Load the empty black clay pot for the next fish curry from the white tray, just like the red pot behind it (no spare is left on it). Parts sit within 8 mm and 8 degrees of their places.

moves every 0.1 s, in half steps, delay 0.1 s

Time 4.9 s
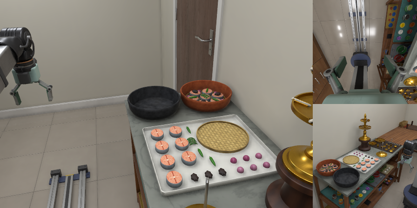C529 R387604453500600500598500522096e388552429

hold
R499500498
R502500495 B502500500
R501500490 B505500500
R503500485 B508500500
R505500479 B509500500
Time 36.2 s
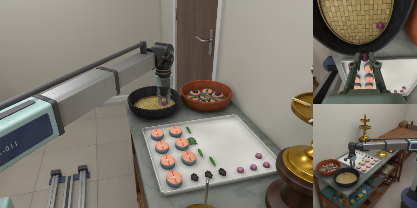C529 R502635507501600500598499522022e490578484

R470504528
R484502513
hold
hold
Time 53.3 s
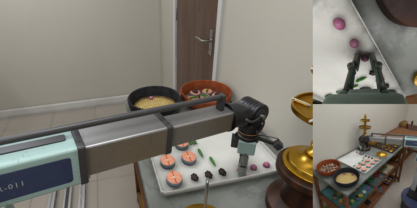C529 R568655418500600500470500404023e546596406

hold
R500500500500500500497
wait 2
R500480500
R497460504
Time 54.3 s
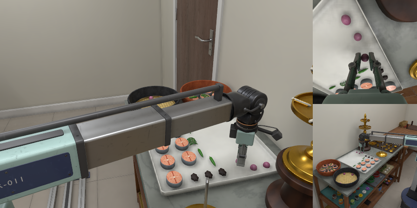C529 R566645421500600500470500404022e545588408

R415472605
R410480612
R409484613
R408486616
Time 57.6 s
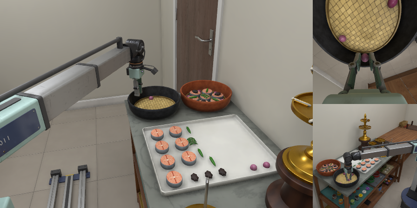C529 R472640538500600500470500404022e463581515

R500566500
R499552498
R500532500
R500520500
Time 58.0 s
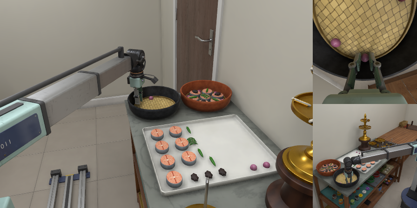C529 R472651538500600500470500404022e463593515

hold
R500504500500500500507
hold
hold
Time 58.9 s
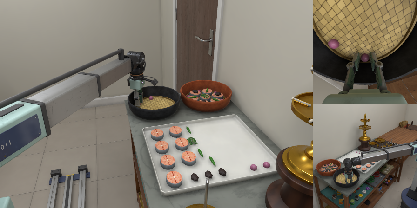C529 R472652538500600500470500404029e463593515

R502426499
R505410493
R522416474
R542434452498496501504
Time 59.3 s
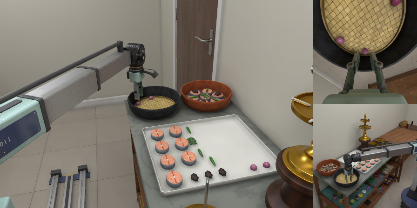C529 R472641538500600500470500404029e463585514

R567460425500492500500
R586480406500488500500
R595494394500484500500
R600498390500480500500
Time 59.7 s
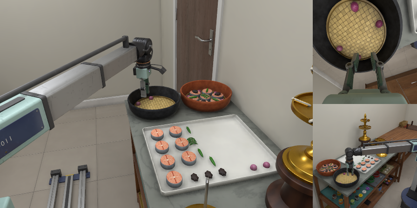C529 R483634525500600500475500403033e471577505

R600498390500476500500
R600498390500474500500
R600500390499474498500
R600502390497474499500
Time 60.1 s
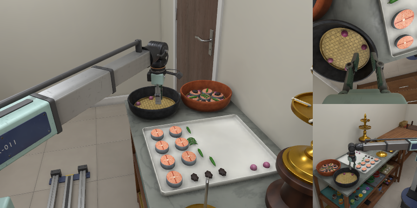C529 R500634507500600501488501401033e485577488

R600506390499474498500
R600508390500472500500
R598512391500472500500
R599516392500472500500
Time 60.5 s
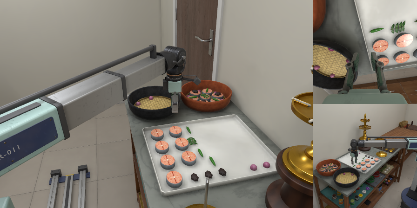C529 R516635489500600501504501400033e499578471

R599518392497472499500
R598518391499472498500
R598518391499474498500
R598518391500474500500
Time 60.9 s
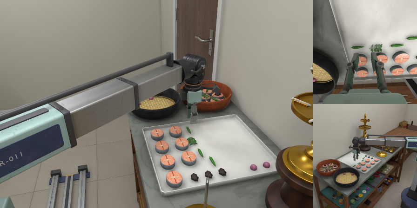C529 R535638469500600500522500402033e517581451

R600518390500474500500
R600518390498472501500
R600516390499472498500
R598516391499472498500
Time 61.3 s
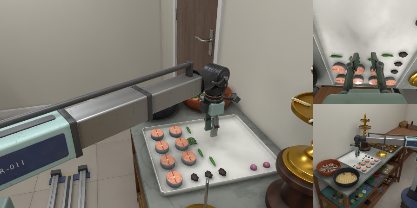C529 R549640453500600500535500406033e528583439

R598516391499474498500
R598518391500476500500
R595518394500480500500
R590518402500484500500
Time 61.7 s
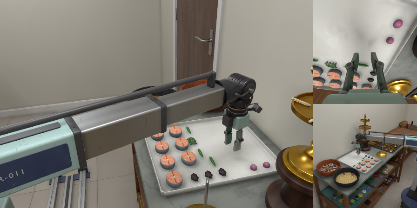C529 R565643435500600500548500412033e542585423

R573514420
R553510442497494499500
R529504466497496499500
hold
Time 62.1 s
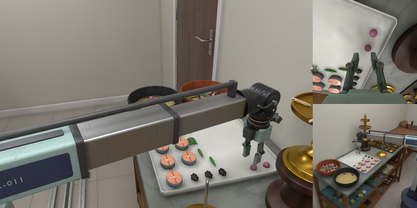C529 R577646422500600500553500415033e554587411

hold
R502500499
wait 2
R501520502
R501540502
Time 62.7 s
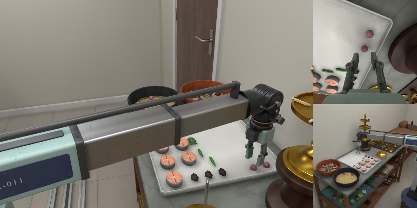C529 R578646420500600500554500416033e556588409

R502550504
R501544502
R500532500
R500520500
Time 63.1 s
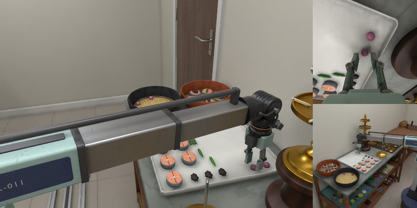C529 R578652421500600500554499416033e556593410

hold
R500504500
hold
R500500500500500500487
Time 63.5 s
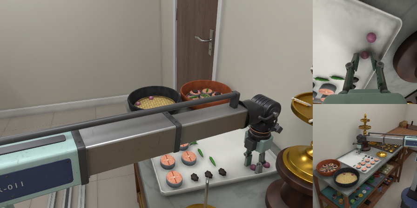C529 R578655421500600500554499416033e556596410

R500500500
hold
hold
hold
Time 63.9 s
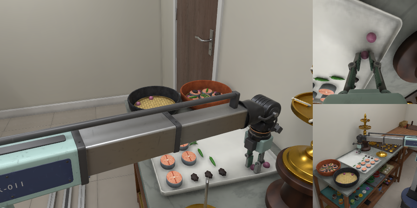C529 R578655421500600500554499416023e556596410

R500500500500500500497
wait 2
R500482500
R499462503
R491442514
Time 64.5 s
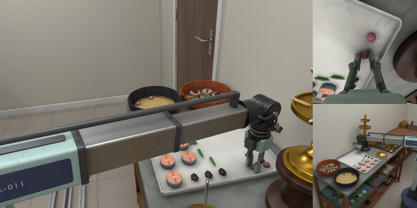C529 R578653421500600500554499416022e556594410

R480434531
R465442562
R450456588
R438472608
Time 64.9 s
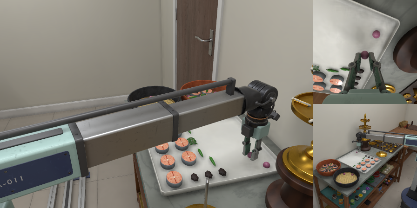C529 R575644427500600500554499416022e554587413

R432482618
R431486621
R431486621
R431486621
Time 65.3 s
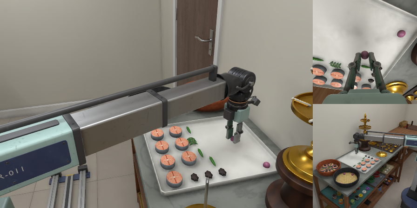C529 R563640449500600499554499416022e542583434

R430486619
R430486619
R430488619
R431488621
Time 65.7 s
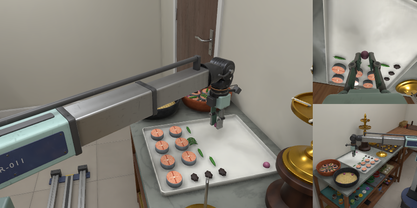C529 R552638466500600499554499416022e535581448

R431488621
R431488621
R430488619
R430488619
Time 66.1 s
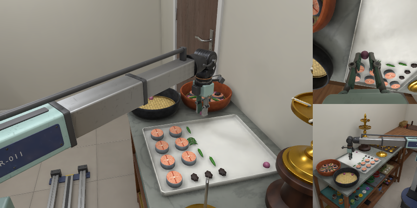C529 R541636486500600499554499416022e525579466

R431488621
R431490621
R431494621
R431498621
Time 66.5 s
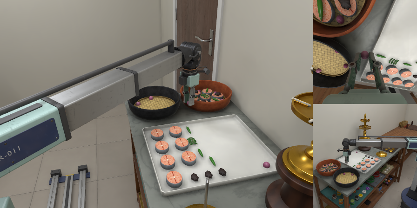C529 R528634509500600499554499416022e513577489

R431500621
R431504621
R430506619
R435506615
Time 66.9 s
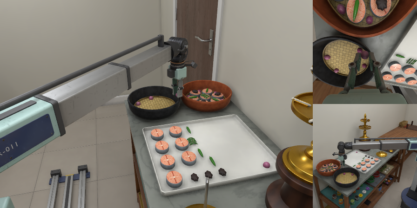C529 R517634529500600499554499416022e503578508

R437506607
R451504586
R463504563
R479502536
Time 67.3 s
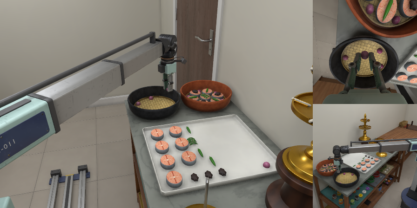C529 R508635543500600499554499416022e497578520

hold
hold
hold
hold
R502526499
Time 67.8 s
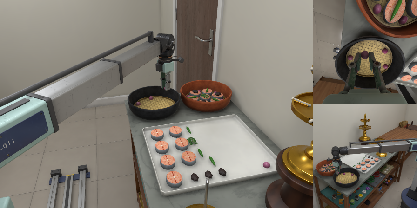C529 R506635546500600499554499416022e495578524

R501550497
R501574497
R502580499
R502568499
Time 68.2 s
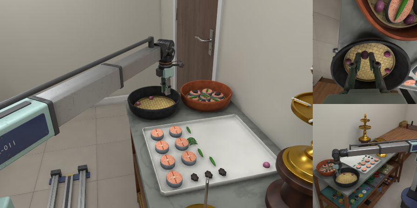C529 R507643546500600499554499416022e495584524

R500552500
R500532500
R500518500
R500510500
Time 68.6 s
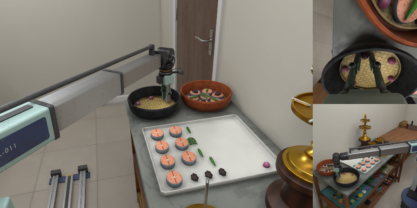C529 R507652546500600499554499416022e495593524

R500506500502500499507
hold
hold
hold
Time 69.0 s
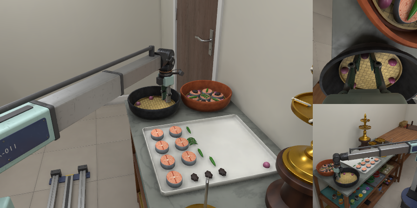C529 R507653546501600500554500416029e495594524

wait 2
R500480500
R500458500
R500428500
R503412496
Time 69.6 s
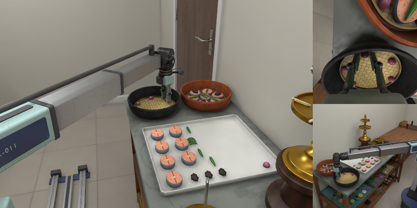C529 R507650546501600500554500416029e495592524

R515414481
R527432458498500501504
R551456430498498501500
R565476406
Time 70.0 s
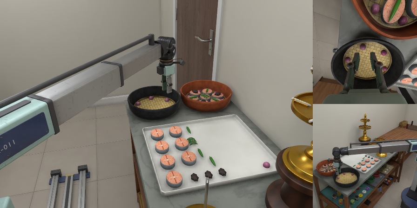C529 R508637543501600500554500416029e496580521

R576490393500496500500
R580496387
R582500386500496500500
R582502386500496500500
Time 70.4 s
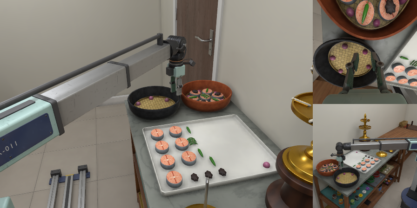C529 R520634527500600500555500417033e506577506

R581504384500494500500
R581506384500494500500
R581510384500494500500
R582514386
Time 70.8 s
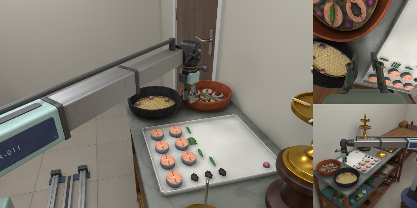C529 R533634508500600500558500418033e518578488

R582516386500496500500
R580516387499494498500
R580516387
R580516387499494498500
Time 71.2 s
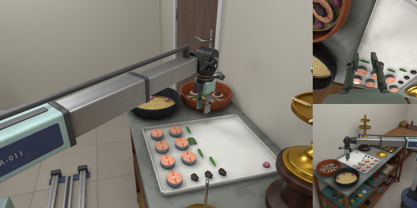C529 R547637489500600500560500420033e530580471

R582516386500494500500
R581516384
R581516384498494501500
R582516386
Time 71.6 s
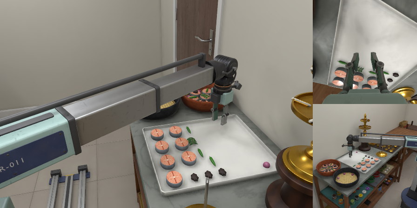C529 R560639470500600501563500422033e541582453

R582516386500494500500
R582516386
R581516384500494500500
R580516387
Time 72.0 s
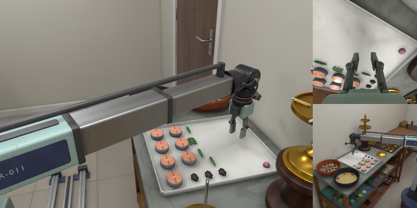C529 R576642448500600501565501424033e556585432

R577514390499496498500
R570514399
R557512417499498498500
R543508441
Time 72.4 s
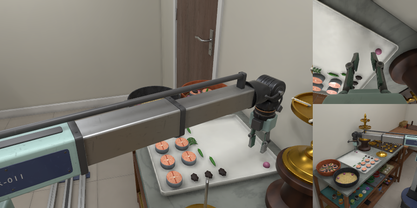C529 R588645431500600501567500426033e567587417

R525504466
hold
hold
hold
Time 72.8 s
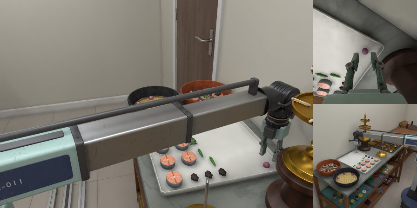C529 R592646425500600500567500426033e570588413

R500522500
R501540502
R501550502
R503544501
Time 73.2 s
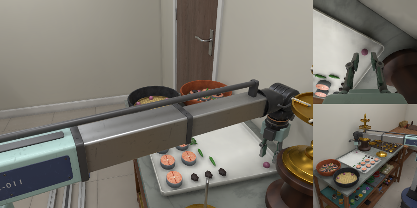C529 R592648425500600500567500426033e570590413

R500532500
R500522500
hold
hold
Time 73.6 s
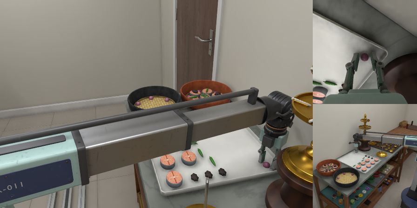C529 R593654425500600500567500426033e570596414

hold
R500500500500500500487
hold
hold
hold
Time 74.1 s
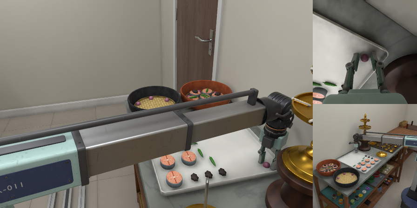C529 R593655425500600500567500426032e570596414

hold
hold
R500500500500500500497
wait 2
R500480500
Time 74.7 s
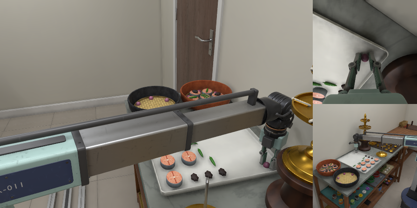C529 R593655425500600500567500426022e570596414

R498460501
R486440512
R468434524
R440444548
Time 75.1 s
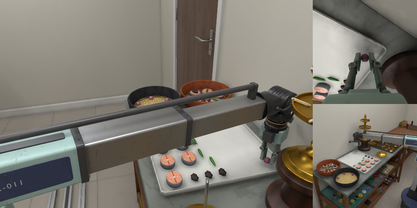C529 R591647426500600500567500426022e568589415

R416458568
R399474582
R391484588
R391486588
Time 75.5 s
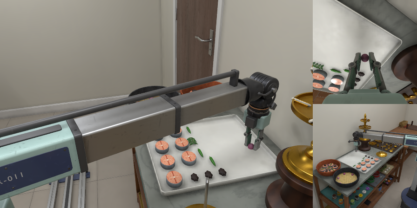C529 R578642437501600500567500426022e558584422

R389486589
R389486589
R389488589
R389488589
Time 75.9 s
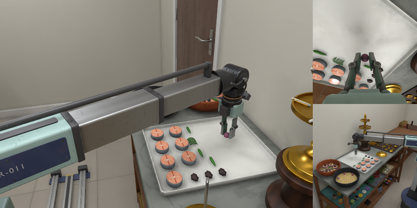C529 R560639451501600500567499426022e541582435

R391488588501498502500
R389488589
R389488589
R389488589
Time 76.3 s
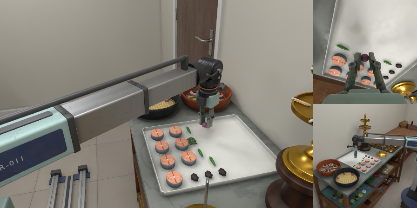C529 R541637466500600500568500426022e525580448

R389488589
R389488589
R389488589
R389490589
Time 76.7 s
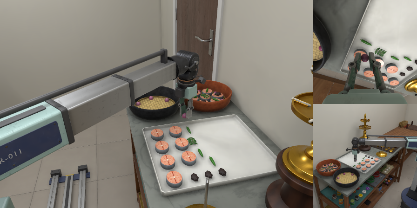C529 R523635481500600500568500426022e509579460

R389492589
R389496589
R389500589
R389502589
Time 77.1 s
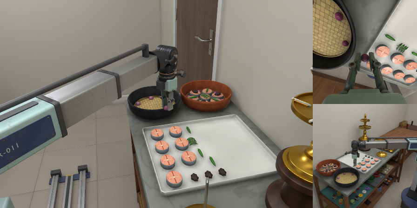C529 R502634498500600500568500426022e488577477

R391506588
R393506585
R401508578
R419506564
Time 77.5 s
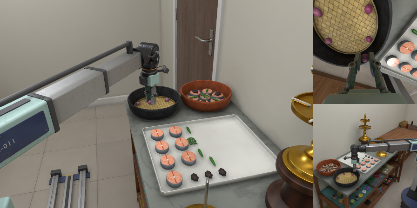C529 R486635510500600500568500426022e477578487

R441504547
R467502527
hold
hold
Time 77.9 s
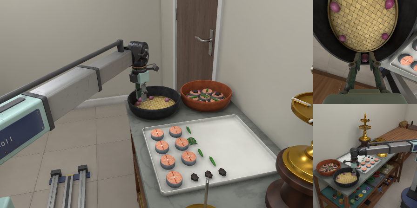C529 R477635518500600500568500426022e467579495

hold
R500524500
R500550500
R500574500
R500580500
